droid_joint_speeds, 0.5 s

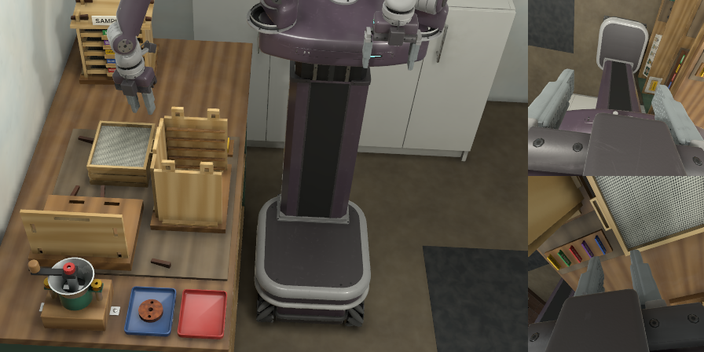R joints 66 34 34 89 3 31 -54, 214 -514 184, -3 14 -99, -25 -96 -13, 34. L joints -25 -7 6 134 0 47 25, 273 86 413, 0 0 -100, 0 -100 0, 94. Torso joints 907. Base. Camera 1657 -195 1457, -69 0 -72, -3 100 3

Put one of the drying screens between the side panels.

[-0.16, 0.37, 0.01, -0.29, 0.17, -0.04, -0.43, 0.64, 0.00, 0.00, 0.00, 0.00, 0.00, 0.00, 0.00, 0.00, 0.000, 0.000, 0.000, 0.000]
